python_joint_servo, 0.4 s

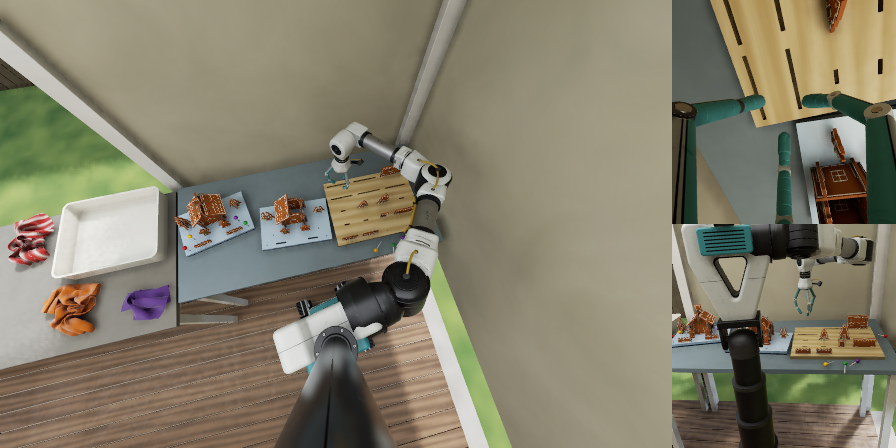R joints 70 50 -81 76 -102 80 80, 590 -299 134, 3 0 -100, -59 81 -2, 48, tips 0 -31 199, 26 15 199, -26 16 199. Torso joints 525. Base. Camera 27 -32 1186, 33 -14 -93, -40 -92 0
arm.servo_j([1.226, 0.870, -1.407, 1.321, -1.781, 1.392, 1.396])
arm.gripper.move(0.048)
arm.move_thumb(0.000, -0.031, 0.199)
arm.move_index(0.026, 0.015, 0.199)
arm.move_middle(-0.026, 0.016, 0.199)
torso.move(0.525)
base.move(0.000, 0.000, 0.000)

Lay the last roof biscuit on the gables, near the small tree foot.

arm.servo_j([1.318, 0.769, -1.577, 1.140, -2.021, 1.545, 0.982])
arm.move_thumb(0.000, -0.030, 0.199)
arm.move_middle(-0.026, 0.015, 0.199)
